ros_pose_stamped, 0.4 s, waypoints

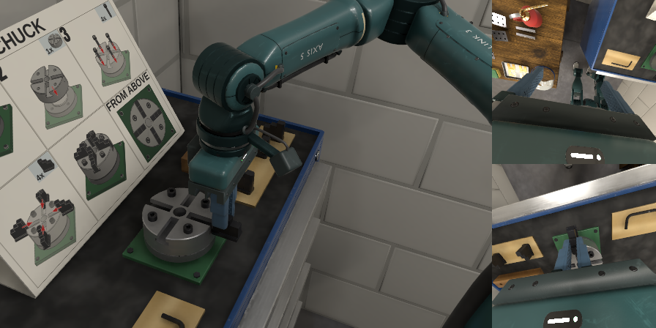R 430 -157 85, 0 0 -100, -1 100 0, 12. L 435 259 285, 0 0 -100, 0 -100 0, 110. Base. Camera 245 276 552, 27 -73 -63, -92 -38 6
right_pose: {position: {x: 0.4300, y: -0.1570, z: 0.0853}, orientation: {x: 0.006, y: -1.000, z: -0.001, w: 0.002}}
right_gripper: {position: 0.0116}
left_pose: {position: {x: 0.4354, y: 0.2591, z: 0.2853}, orientation: {x: -1.000, y: 0.000, z: 0.000, w: 0.000}}
left_gripper: {position: 0.1100}
base: {forward: 0.0000, left: 0.0000, turn_left: 0.000}

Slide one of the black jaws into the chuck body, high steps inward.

right_pose: {position: {x: 0.4323, y: -0.1571, z: 0.0818}, orientation: {x: 0.006, y: -1.000, z: -0.001, w: 0.001}}
right_gripper: {position: 0.0000}
left_pose: {position: {x: 0.4351, y: 0.2590, z: 0.2855}, orientation: {x: -1.000, y: 0.000, z: 0.000, w: 0.000}}
